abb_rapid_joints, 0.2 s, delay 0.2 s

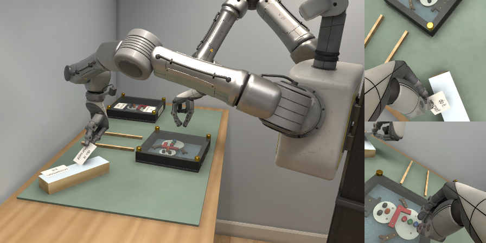R joints 128 41 -130 121 -122 40 -65, 540 -97 120, 0 0 -100, 99 11 0, 5, tips 17 40 134, 25 61 135, 7 62 136, -11 43 72. L joints 101 36 -124 54 -54 68 115, 719 228 101, 0 71 -71, -1 71 71, 0, tips 17 -44 134, 18 -56 135, 7 -48 68, -11 -47 60. Torso joints 653. Base. Camera -94 1113 635, 43 -83 -35, -87 -48 6
T_ROB_R: MoveAbsJ [128.0,41.1,-130.4,121.0,-121.9,39.7,-64.5], vmax, fine, tool0;
T_ROB_R: g_MoveTo 5.4;
T_ROB_R: Set_thumb [16.8,39.9,134.4];
T_ROB_R: Set_index [25.4,61.3,135.5];
T_ROB_R: Set_middle [7.2,61.7,135.8];
T_ROB_R: Set_ring [-10.7,43.1,71.7];
T_ROB_L: MoveAbsJ [101.5,36.3,-124.3,54.0,-53.8,68.3,115.2], vmax, fine, tool0;
T_ROB_L: g_MoveTo 0.0;
T_ROB_L: Set_thumb [17.4,-43.6,134.2];
T_ROB_L: Set_index [18.0,-56.1,135.0];
T_ROB_L: Set_middle [7.1,-48.3,68.0];
T_ROB_L: Set_ring [-10.7,-47.0,60.2];
Set_torso [652.6];
Set_base [0.0,0.0,0.0];

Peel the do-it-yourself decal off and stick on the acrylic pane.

T_ROB_R: MoveAbsJ [128.0,41.0,-130.5,120.9,-121.8,39.6,-64.6], vmax, fine, tool0;
T_ROB_R: g_MoveTo 5.5;
T_ROB_R: Set_thumb [17.2,39.9,134.4];
T_ROB_R: Set_index [25.4,61.4,135.5];
T_ROB_R: Set_middle [6.9,61.6,135.8];
T_ROB_R: Set_ring [-10.7,43.1,71.8];
T_ROB_L: MoveAbsJ [102.8,36.9,-124.0,54.2,-53.7,69.7,115.0], vmax, fine, tool0;
T_ROB_L: Set_thumb [18.0,-52.3,131.4];
T_ROB_L: Set_index [19.2,-51.3,132.8];
T_ROB_L: Set_middle [7.1,-48.1,67.7];
T_ROB_L: Set_ring [-10.7,-46.4,60.1];
